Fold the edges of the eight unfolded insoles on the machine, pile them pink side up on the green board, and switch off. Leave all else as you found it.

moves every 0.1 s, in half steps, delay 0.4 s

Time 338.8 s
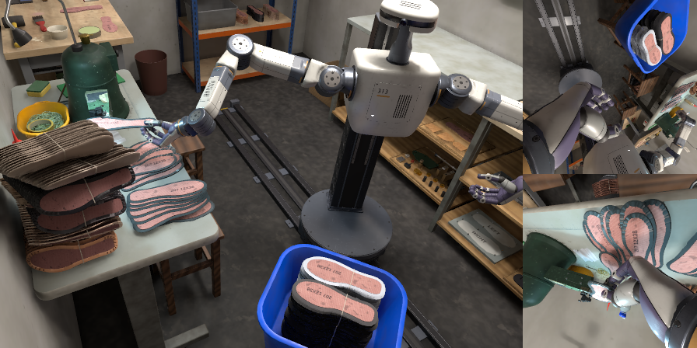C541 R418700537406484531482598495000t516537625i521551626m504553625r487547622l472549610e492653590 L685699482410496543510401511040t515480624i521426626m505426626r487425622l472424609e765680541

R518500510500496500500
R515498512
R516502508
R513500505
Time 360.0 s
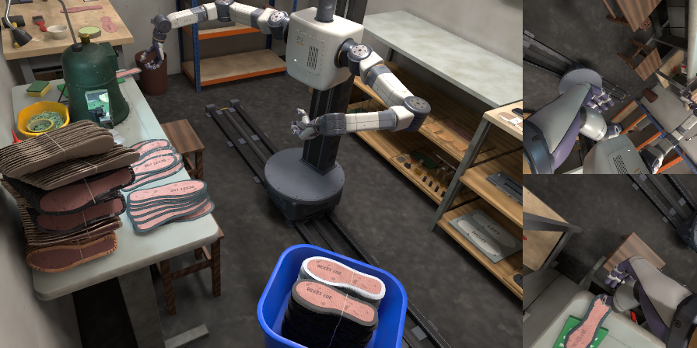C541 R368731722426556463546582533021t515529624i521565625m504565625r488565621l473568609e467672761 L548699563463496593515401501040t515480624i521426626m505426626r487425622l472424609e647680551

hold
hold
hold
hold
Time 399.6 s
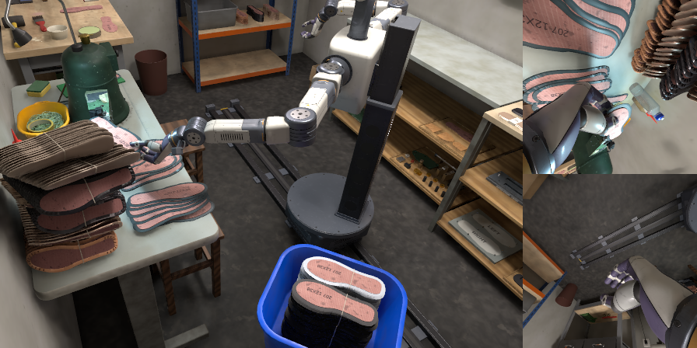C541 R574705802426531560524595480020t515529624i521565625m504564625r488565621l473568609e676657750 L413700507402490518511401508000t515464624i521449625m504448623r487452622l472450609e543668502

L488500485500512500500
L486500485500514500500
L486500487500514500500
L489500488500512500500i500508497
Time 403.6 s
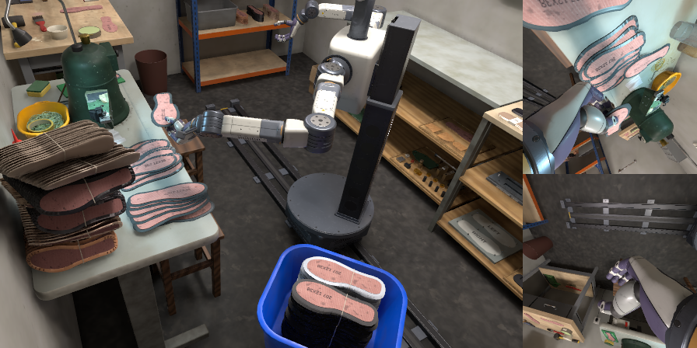C541 R533703784403518516519598502047t515516624i521578625m504577625r488578621l472580609e655670762 L437692537429490570514401501000t516463625i522448625m504448623r487452622l472450609e558670498

R464498445502478507500 L529502624500522500500
R465496443502476507500 L530502627500522500500
R467496442502476505500 L531502629500522500500
R470496441502478505500 L529504629500520500500
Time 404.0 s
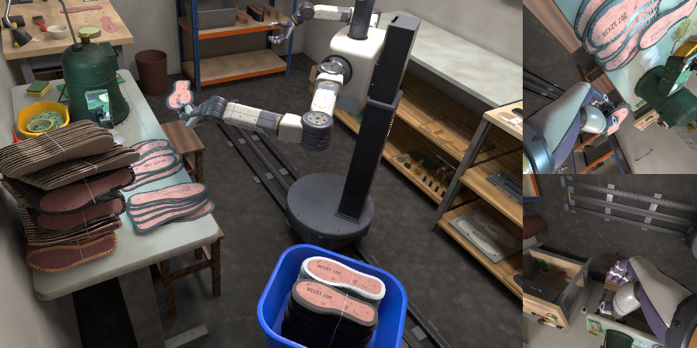C541 R524702774401514500514599507047t515516624i521578625m504577625r488578621l472580609e649673764 L444692564441490580514401498000t516463625i522448625m504448623r487452622l472450609e555669499

R472496440500478506500 L529506629500520500500
R475496438500478506500e475506504 L528508626500522500500
R479496440500478506500 L528506626500522500500i498509497r501503499
R480496436500478506500 L528508626501520498500
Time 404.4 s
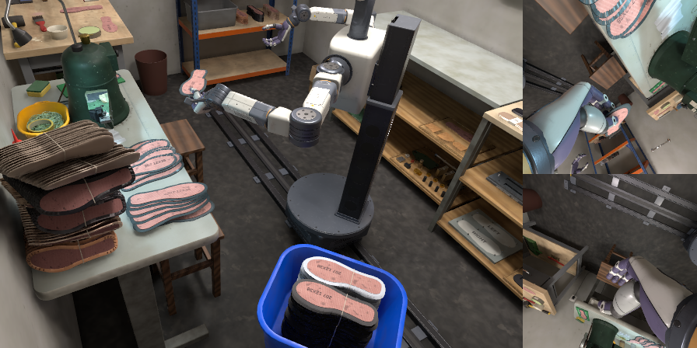C541 R517701762402510485508599510047t515516624i521578625m504577625r488578621l472580609e644675765 L450692589453490588514401496000t516463625i522448625m504448623r487452622l472450609e546667502

R482498437501478504500e486508504 L527510628501520498500e416500558
R484496435501480504500e476510502 L525510627500520500500e416496566
R485496433500480506500 L525510629499520502500e417496575
R487498434500480506500 L525514629500520500500e418500584
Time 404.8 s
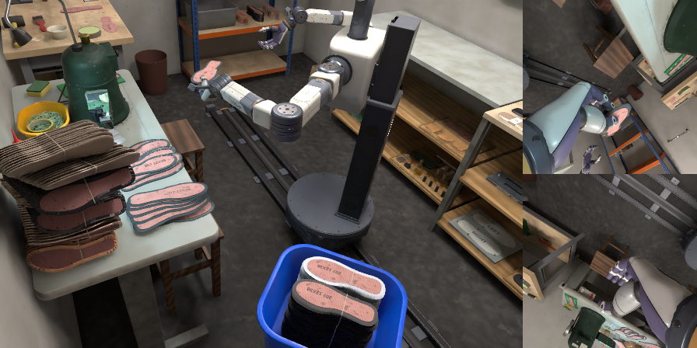C541 R512700747405505468502599512047t515516624i521578625m504577625r488578621l472580609e638678766 L457693618468490594513401494000t515463625i521448625m504448623r487452622l472450609e528669511

R490496437500480506500 L523512629500520500500
R493496434500480506500 L523514629500520500500
R494496439499482504500 L522514620500518500500
R495498460499488502500 L515508577500512500500
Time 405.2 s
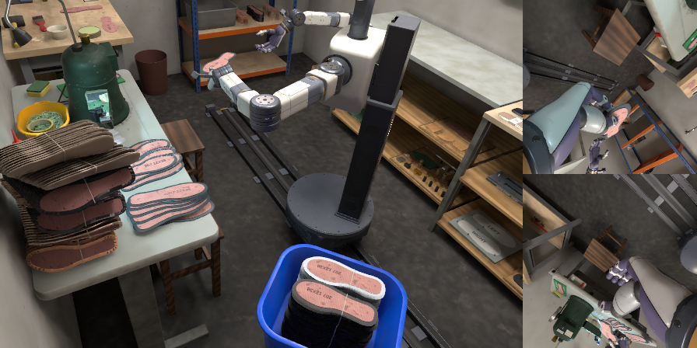C541 R509699734410502455496599512047t515516624i521578625m504577625r488578621l472580609e632680766 L463696644482490598512401492000t515464625i520449626m504448623r487452622l472450609e511668525

R498498482 L506504532
hold
hold
hold
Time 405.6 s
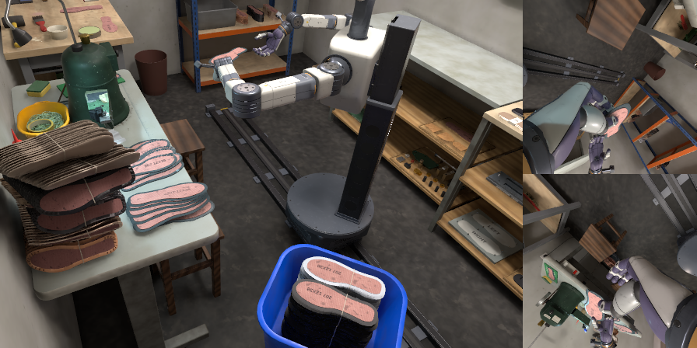C541 R508698722416499445492599511047t515516624i521578625m504577625r488578621l472580609e629682766 L467698667494490599511401491000t515464625i520449626m504448623r487452622l472450609e501669540

L500500500t499487495r501502499
hold
R499500502
hold
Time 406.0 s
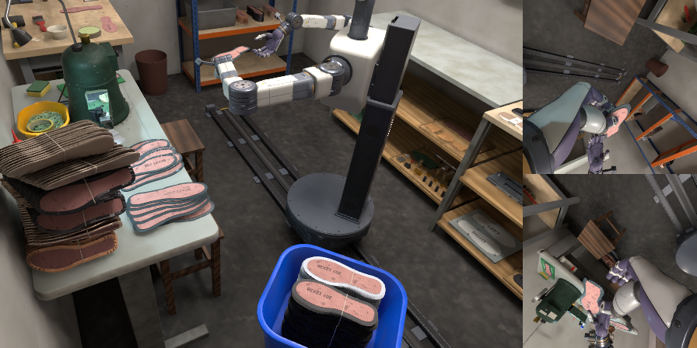C541 R507698720418498443491599511047t515516624i521578625m504577625r488578621l472580609e628682766 L468699671496490599511401491000t515463625i520449626m504448623r487452622l472450609e499670543

hold
hold
hold
hold
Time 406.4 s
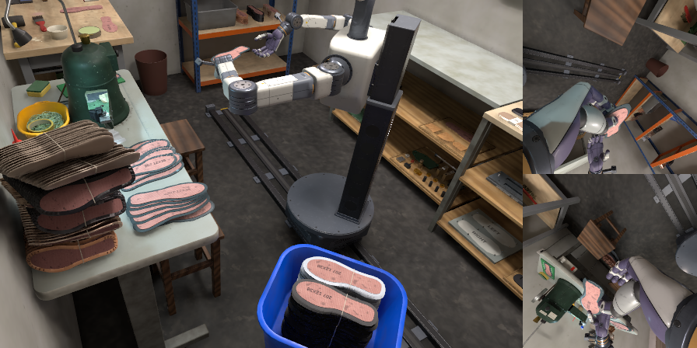C541 R507698720417498444491599511047t515516624i521578625m504577625r488578621l472580609e628682766 L468699671496490599511401491000t515464624i520449625m504448623r488452622l472450609e499670543

hold
hold
hold
hold
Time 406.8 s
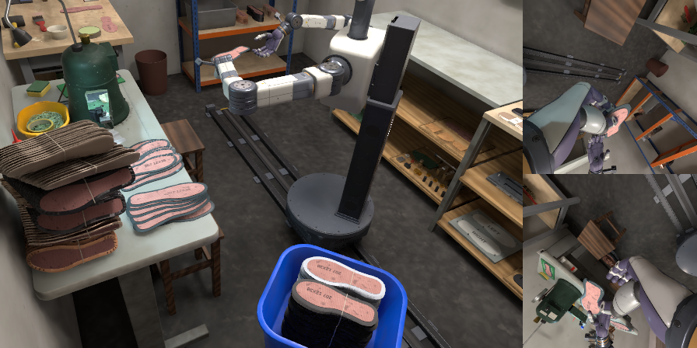C541 R507698720417499444491599511047t515516624i521578625m504577625r488578621l472580609e628682766 L468699671496490599511401491000t515464624i520449625m504448623r488452622l472450609e499670543

hold
hold
hold
hold
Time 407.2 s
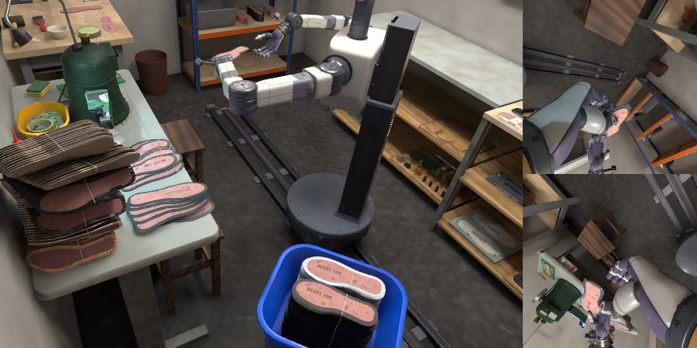C541 R507698720417499444491599511047t515516624i521578625m504577625r488578621l472580609e628682766 L468699671496490599511401491000t515464624i520449625m504448623r488452622l472450609e499670543

hold
hold
hold
hold
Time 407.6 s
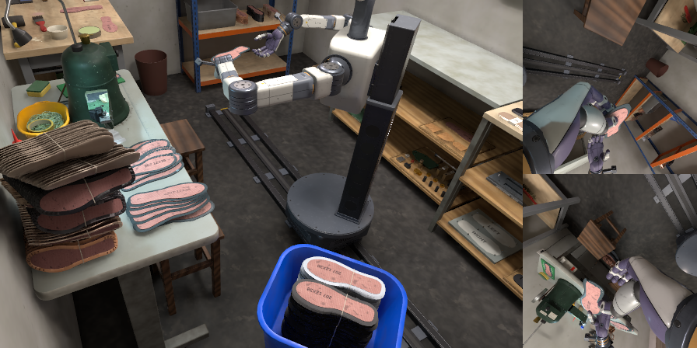C541 R507698720417499444491599511047t515516624i521578625m504577625r488578621l472580609e628682766 L468699671496490599511401491000t515464624i520449625m504448623r488452622l472450609e499670543

hold
hold
hold
R482514502493492502500t500505500i500495500m500496500r500496500l500496500
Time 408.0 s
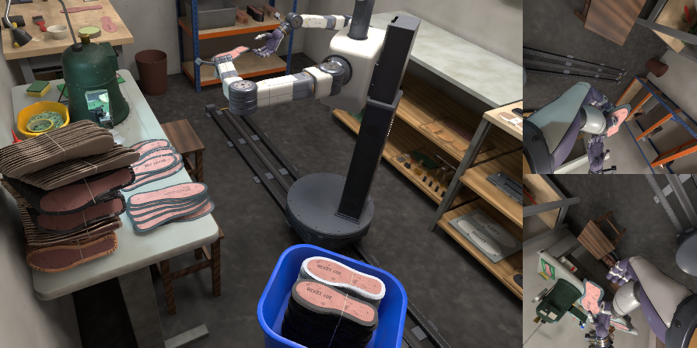C541 R507698720417499444491599511047t515516624i521578625m504577625r488578621l472580609e628682766 L468699671496490599511401491000t515464624i520449625m504448623r488452622l472450609e499670543

R463524502486488504500r500495500
R451524494487488502500t500505500i500495500m500496500r500495500l500496500
R452510481t500504500i500495500m500496500r500495500l500496500
R459500473t500504500i500495500m500496500r500495500l500496500
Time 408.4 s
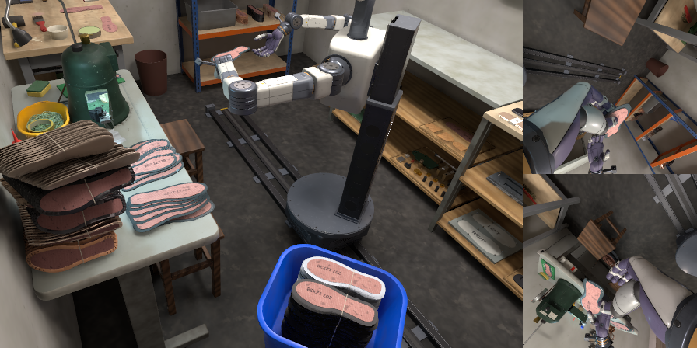C541 R507698720418498443491599510046t515516624i521577625m504577625r488578621l472580609e627683766 L468699671496490599511401491000t515464624i520449625m504448623r488452622l472450609e499670543

R466498471500500500500i500495500m500496500r500495500l500496500
R471498475t500504500i500495500m500496501r500495500l500495500
R473498480t500504500i500495500m500496501r500495500l500495500
R483498488t500504500i500495500m500496500r500495500l500495500
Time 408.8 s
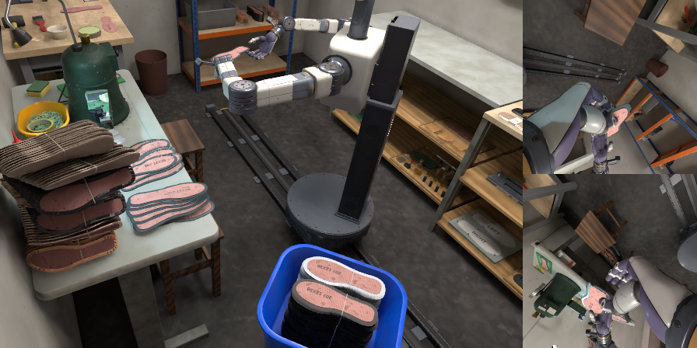C541 R498702718422493438489599503034t515522624i521570625m504571625r488571621l472574609e617688765 L468699671496490599511401491000t515464624i520449625m504448623r488452622l472450609e499669543

Rt500504500i500495500m500494500r500495500l500494500
Rt500504500i500495500m500495500r500495500l500494500
Rt500504500i500495500m500495500r500495500l500494500
Rt500504500i500495500m500494500r500495500l500494500
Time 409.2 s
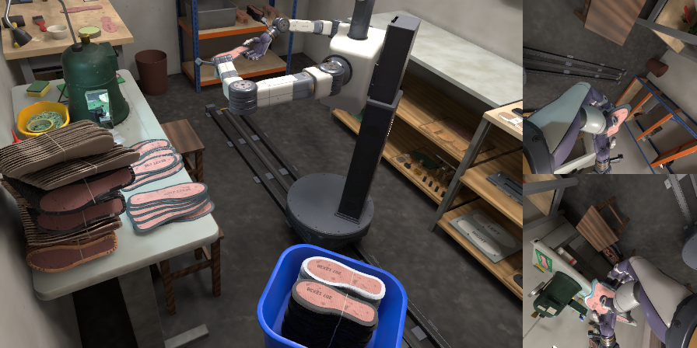C541 R492701713422493438489599503024t515526624i521564625m504566626r488565621l472568609e611689764 L468699671496490599511401491000t515464624i520449625m504448623r488452622l472450609e499669543

Rt500504500i500495500m500495500r500495500l500494500 Lt501487496r500501499
Rt500505500i500494500m500495500r500495500l501494500
Rt500505500i500495500m500494500r500495500l501495500
Rt500505500m500495500
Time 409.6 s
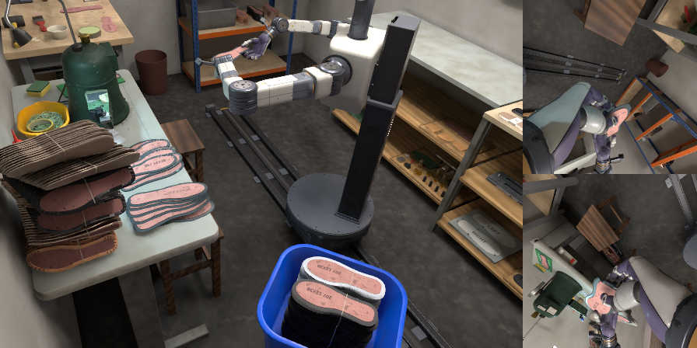C541 R492701713422493438489599503014t515531624i521559626m504561626r488559621l472562610e611689764 L468699671496490599511401491000t515464624i520449625m504448623r488452622l472450609e499670543

Rt500503499i500497499m500500499r500494500l500495500
Rt500507497i500494497m500500498r500496500
Rt501513495i500491496m500499498
Rt501514495m500498499r501498499
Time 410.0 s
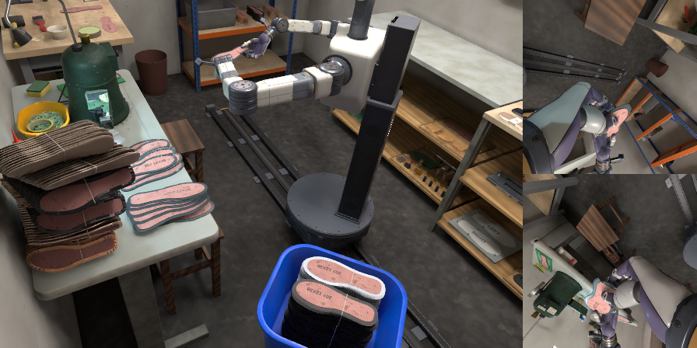C541 R492701713422493438489599503003t515535625i521553626m504554626r487553622l473554610e611689764 L468699671496490599511401491000t515464625i520449625m504448623r487451621l472450609e499670543

Rr501497499
hold
Rr500498499 Lt501488496i500507497r500501500
Lt500495499i500503499
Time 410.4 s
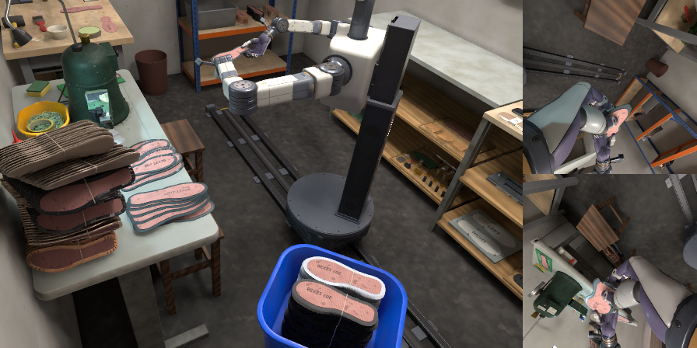C541 R492701713422493438489599503000t516537624i522552625m504552624r487549622l472550610e611689764 L468699671496490599511401491000t515464625i520449625m504448623r487451621l472450609e499670543

Lt500501500i500499500r500499500
Lt500503500i500497500m500497500r500497500l500497500
Lt500504500i500496500m500495500r500497499l500495500
Lt500512499i500486500m500488500r500482500l499483501
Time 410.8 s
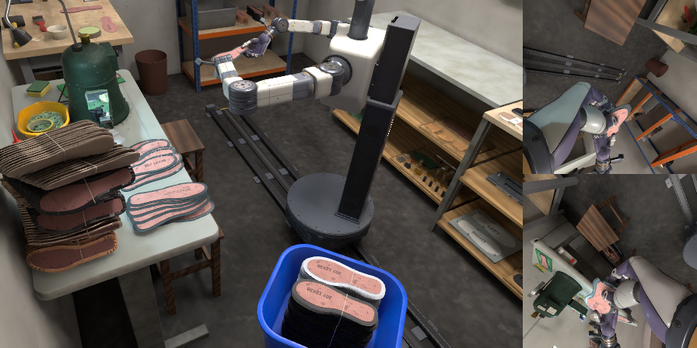C541 R492701713422493438489599503000t516537624i522552625m504551624r488548622l472550610e611689764 L468699671496490599511401491000t515464625i520449625m504448624r487451622l472450609e499670543

Lt500519499i500478500m500483501r499476500l500472500
Lt500515500i500483500m500480502r500480500
Lt500508500i500488500r501490500l501488499
Lr501494500l501496499
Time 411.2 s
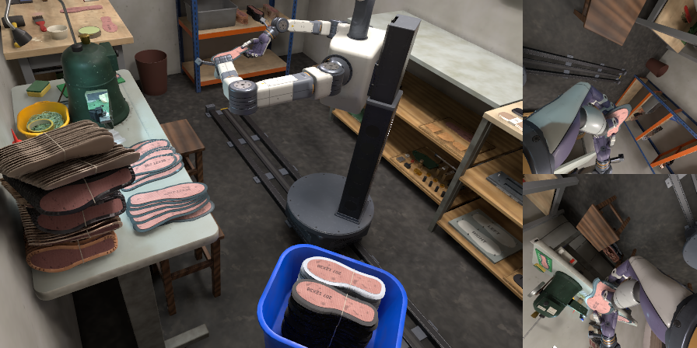C541 R492701713422493438489599503000t516537624i522552625m504551624r487548622l472550610e611689764 L468699671496490599511401491006t515467625i520446625m504446623r487449621l472448609e499670543

hold
hold
hold
hold
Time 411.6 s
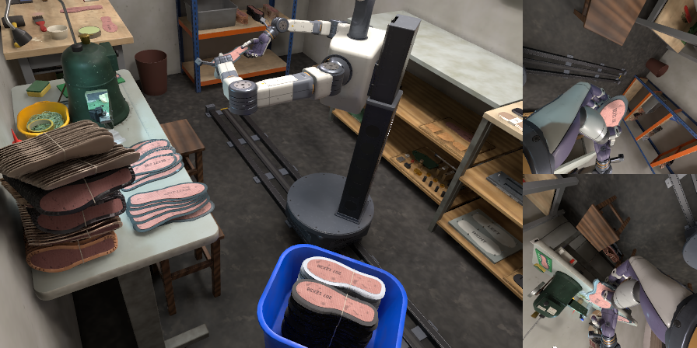C541 R492701713422493438489599503000t516537624i522552625m504551624r487549622l472550610e611689764 L468699671496490599511401491044t515484624i521425626m504425625r487425621l472421609e499670543

hold
L501502479
L502504452
L503506429
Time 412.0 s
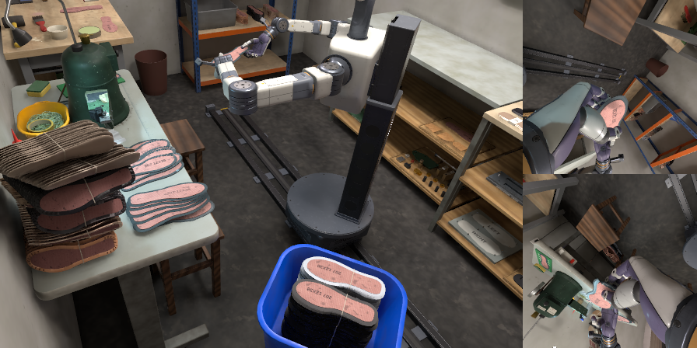C541 R492701713422493438489599503000t516537624i522552625m504551624r487549622l472550610e611689764 L468699671496490599511401491047t515484624i521423626m504423625r487422621l473419609e499670543

L505506425
R502498488500490500500 L504508427500502500500
R505498474502476501500i498491497m500498499r501497498 L503506429500504500500
R507496462502468501500 L505508430499514502500
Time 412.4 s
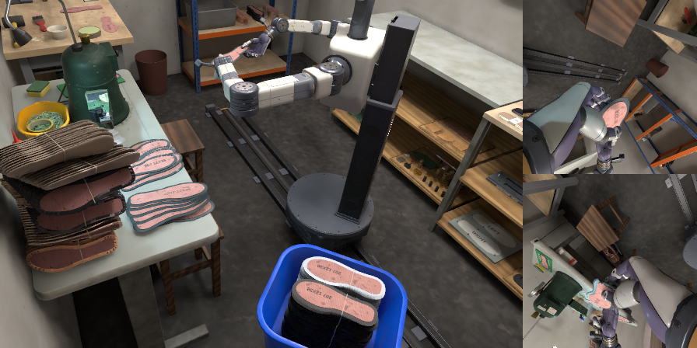C541 R492701713422493438489599503000t516537624i522552625m504551624r487549622l472550610e611689764 L468699667496490599511401491047t515484624i521423626m504423625r487422621l473419609e501670540

R509496461502464501500 L510506434499528504500
R513494462502464501500r500499500 L519502445498542506500
R514494465502464501500 L526500461500552506500
R518494468504464501500 L538498477500556506500
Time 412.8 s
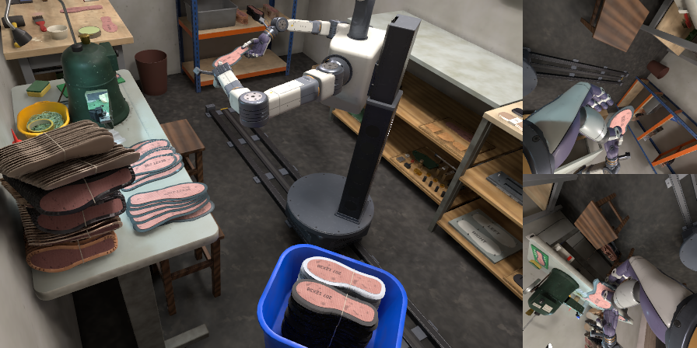C541 R493701709429494430489599502000t516537624i521552626m504551624r488548621l472550610e608690763 L469700650497490600511401491047t515484624i521422626m504423625r487422621l473419609e511672525

R517494470504464501500 L546498495502558507500e479504522
R520494473502464501500 L556500515501556509500
R521494476502464501500 L563500532501556509500
R522496480502464501500 L570500550501556509500
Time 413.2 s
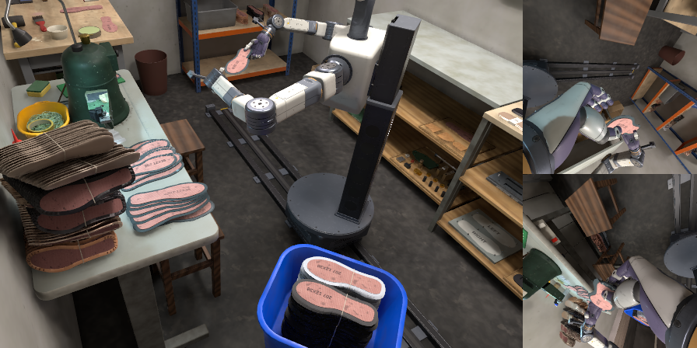C541 R496700702445495417488599501000t516537624i520552626m504551624r488548622l472550610e605691762 L474701640521492597511401489047t515484624i521422626m504423625r487422621l473419609e514674522

R523496483503464503500 L573500564502556507500
R526496481501464503500 L557500554502542505500
R526496486501466503500 L529500527501520503500
R520496490502474501500
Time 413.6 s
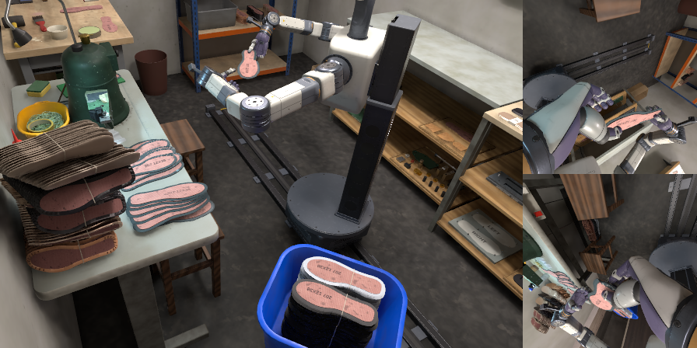C541 R501699695470496405487599500000t516537624i520552626m504551624r488548622l472550610e598692759 L488701642561493579511402483047t515484624i521422626m504423625r487422621l473419609e507676532

hold
hold
hold
hold
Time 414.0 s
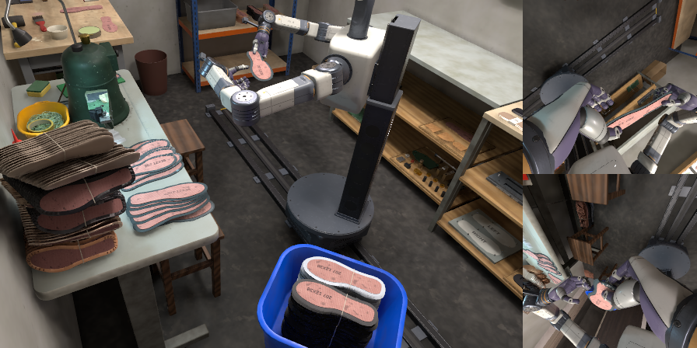C541 R507698692494497400486599498000t516537624i520552626m504551624r488548622l472550610e594692758 L498701650578495562509403480047t515484624i521422626m504423625r487422621l473419609e501678540

L500500500
hold
hold
hold
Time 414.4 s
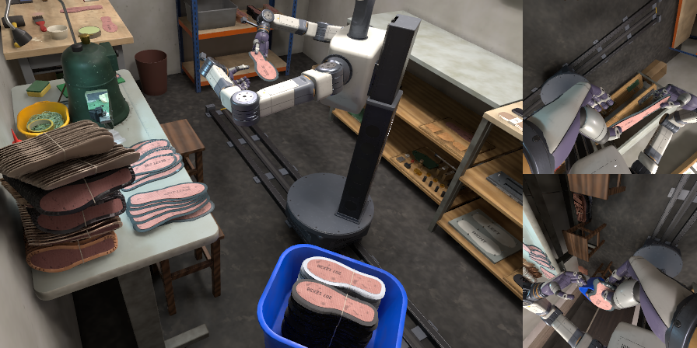C541 R508698692497498400486599498000t516537624i520552626m504551624r488548622l472550610e593692758 L498701650578495563510403480047t515484624i521422626m504423625r487422621l473419609e501678540

hold
hold
L518500515t500493500i500506500m500505500r500505500l500506500
L536498530e495496507
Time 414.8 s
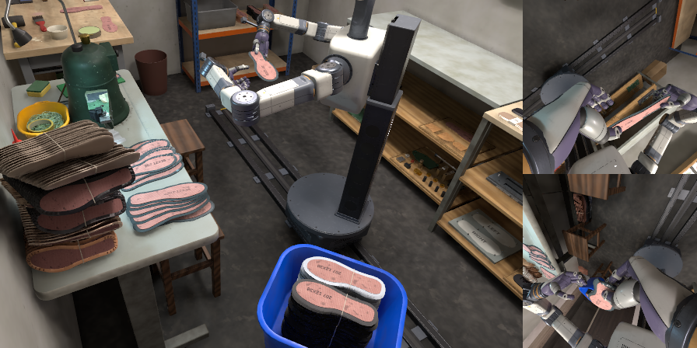C541 R508698692497498400486599498000t516537624i520552626m504551624r488548622l472550610e593692758 L498701650578495563510403480047t515484624i521422626m504423625r487422621l473419609e501678540

L548498540i501506500m500505500r500505500l500506500e491492514
Re501494503 L544496537t500496500i501506500m500505500r500505500l500506500e491496514
L539498533501498498500t500496500i500506500m500505500r500505500l500506500
L533496528i500506500m500505500r500505500l500505500
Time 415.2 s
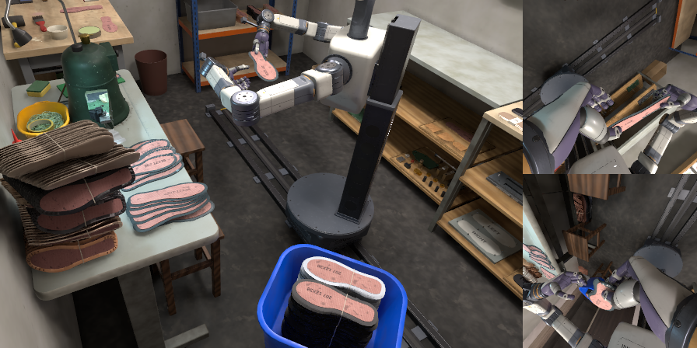C541 R508698692497498400486599498000t516537624i520552626m504551624r488548622l472550610e593692758 L498701650578495563510403480044t515483624i520424626m504424625r487423622l473421609e501678540

L530498523t500496500i500506500m500505500r500505500l500505500
L527498520t500496500i500506500m500505500r500505500l500505500
L516500514t500496500i500506500m500505500r500505500l500505500
Lt500496500i500506500m500505500r500505500l500505500
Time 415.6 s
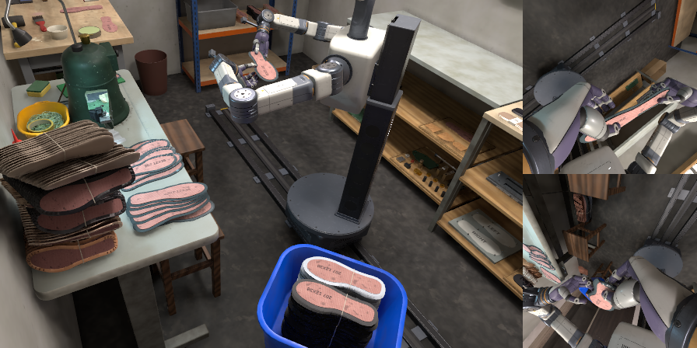C541 R508698692497498400486599498000t516537624i520552626m504551624r488548622l472550610e593691758 L507700658578494563509403480030t515476624i521432626m504431625r487430622l472429609e500677543

L500500500t500496500i500506500m500505500r500505500l500504500
Lt500495500i500507500m500505500r500505500l500505500
Lt500495500i500506500m500505500r500505500l500505500
Lt500495500m500505500r500505500l500505500
